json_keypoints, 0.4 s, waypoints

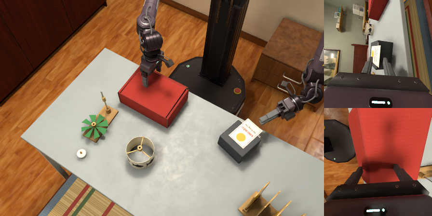R 473 -68 93, 8 0 -100, 100 3 8, 92. L 410 420 91, 79 -52 -33, -33 9 -94, 30. Base. Camera 1103 429 1205, -41 -29 -87, -55 83 -2
{"right": {"points": [463.9, -68.1, 212.1, 417.5, -69.3, 88.0, 529.5, -66.3, 97.0]}, "left": {"points": [315.9, 482.9, 129.9, 402.2, 422.4, 67.3, 418.6, 417.7, 114.4]}, "base": [0.0, 0.0, 0.000]}

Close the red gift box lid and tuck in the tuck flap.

{"right": {"points": [469.6, -69.7, 238.4, 442.9, -70.3, 116.0, 514.9, -68.4, 121.6]}, "left": {"points": [336.0, 472.8, 120.1, 421.7, 411.6, 57.4, 438.1, 406.8, 104.5]}, "base": [0.0, -0.1, 0.000]}
